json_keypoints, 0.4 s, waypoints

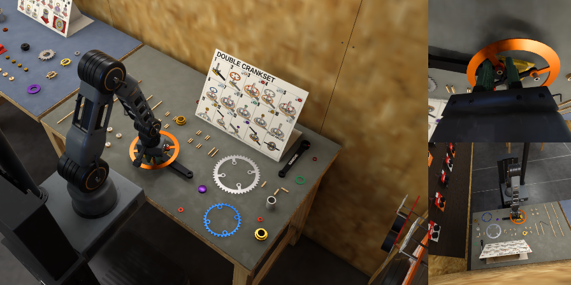R 332 -10 56, 0 0 -100, -39 92 0, 26. Base. Camera -281 -723 1273, 51 36 -78, 58 -82 0
{"arm": {"points": [331.5, -9.5, 175.9, 340.8, -30.7, 56.0, 323.0, 11.3, 55.8]}, "base": [0.0, 0.0, 0.000]}

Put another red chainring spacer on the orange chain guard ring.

{"arm": {"points": [332.9, -21.1, 202.7, 344.2, -42.9, 82.7, 322.2, 0.4, 82.6]}, "base": [0.1, 0.0, 0.000]}
